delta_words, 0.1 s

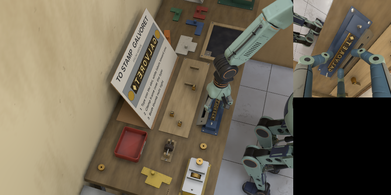R 255 1368 936, -4 100 3, -95 -4 30, 52, tips 0 -32 147, 32 13 147, -32 14 146. Base. Camera 1422, -2 81 58, 100 2 0

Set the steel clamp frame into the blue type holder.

R left 5 up 5 away 3 tipnear 1 tipright 4 close 1t500500500i499499500m500500500
